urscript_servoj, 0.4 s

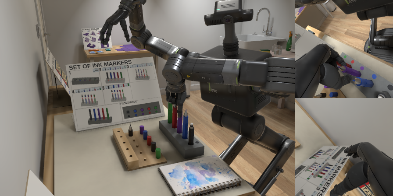R joints 142 62 -74 97 -87 108 -145, 451 -338 372, 0 0 -100, 100 0 0, 96, tips 15 -12 123, 21 106 124, 4 106 125, -13 107 122, -28 104 102. L joints 125 30 -102 99 144 -75 -74, 402 38 139, 0 1 -100, 70 71 1, 12, tips 15 -28 124, 15 -66 126, 6 -43 70, -10 -40 65, -21 -39 59. Torso joints 148. Base. Camera 1026 709 536, -54 -77 -35, -81 58 -2
servoj([2.4709, 1.0799, -1.2863, 1.6869, -1.5174, 1.8788, -2.5241]) # right
rq_move(0) # right
set_thumb([0.015, -0.012, 0.123]) # right
set_index([0.021, 0.106, 0.124]) # right
set_middle([0.004, 0.106, 0.125]) # right
set_ring([-0.013, 0.107, 0.122]) # right
set_little([-0.028, 0.104, 0.102]) # right
servoj([2.1896, 0.5225, -1.7720, 1.7251, 2.5182, -1.3161, -1.2850]) # left
rq_move(224) # left
set_thumb([0.015, -0.028, 0.124]) # left
set_index([0.015, -0.066, 0.126]) # left
set_middle([0.006, -0.043, 0.070]) # left
set_ring([-0.010, -0.040, 0.065]) # left
set_little([-0.021, -0.039, 0.059]) # left
set_torso([0.148])
set_base([0.000, 0.000, 0.0000])

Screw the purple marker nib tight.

servoj([2.4650, 1.0837, -1.2884, 1.6898, -1.5187, 1.8737, -2.5252]) # right
servoj([2.4687, 0.6790, -2.0297, 2.0701, 2.2661, -0.7309, -0.3909]) # left
rq_move(223) # left
set_thumb([0.015, -0.028, 0.125]) # left
set_index([0.015, -0.065, 0.126]) # left
set_middle([0.006, -0.043, 0.074]) # left
set_little([-0.021, -0.039, 0.060]) # left
set_torso([0.149])
set_base([0.000, 0.000, -0.0001])
